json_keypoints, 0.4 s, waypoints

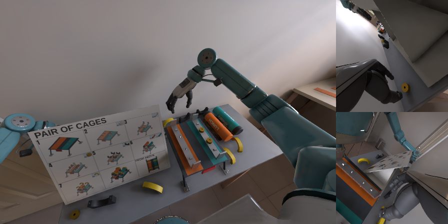R 507 -221 986, 0 0 -100, -1 100 0, 64, tips 15 7 124, 24 86 125, 7 86 125. L 607 264 838, 20 2 -98, -9 100 0, 24, tips 15 -20 124, 15 -75 126, 7 -43 74. Base. Head -21 43. Camera 161 -29 1329, 68 -26 -69, -35 -94 0
{"right": {"points": [506.9, -220.4, 1105.7, 507.3, -262.6, 985.9, 506.7, -179.0, 985.6], "thumb": [14.8, 7.4, 124.4], "index": [23.9, 86.0, 125.2], "middle": [6.7, 85.9, 125.2]}, "left": {"points": [582.9, 261.6, 955.1, 605.3, 286.0, 837.6, 609.1, 241.8, 837.5], "thumb": [15.1, -19.7, 124.5], "index": [14.8, -74.7, 125.9], "middle": [6.6, -43.3, 74.1]}, "base": [0.0, 0.0, 0.000], "head": [-0.362, 0.757]}

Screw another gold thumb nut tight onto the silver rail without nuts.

{"right": {"points": [506.8, -220.4, 1105.8, 507.2, -262.5, 985.9, 506.5, -179.2, 985.6], "thumb": [14.8, 7.5, 124.4], "index": [23.9, 85.8, 125.2], "middle": [6.7, 85.8, 125.2]}, "left": {"points": [581.3, 262.6, 926.2, 604.0, 287.6, 808.9, 608.6, 243.4, 808.8], "thumb": [15.3, -19.5, 124.5], "index": [14.8, -73.2, 125.9], "middle": [6.1, -43.4, 73.8]}, "base": [-0.1, 0.0, 0.000]}
